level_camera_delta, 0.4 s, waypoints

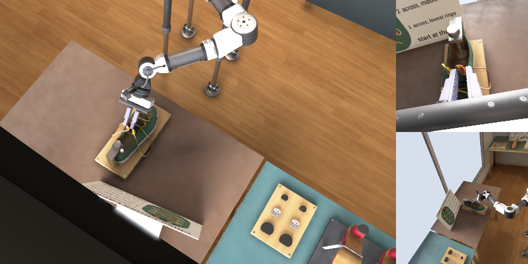R -132 1565 608, -29 69 -67, -91 2 41, 16. Base. Camera 1699, 7 93 35, 100 -8 0

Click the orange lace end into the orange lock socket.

R513467529501500501534 B500500500
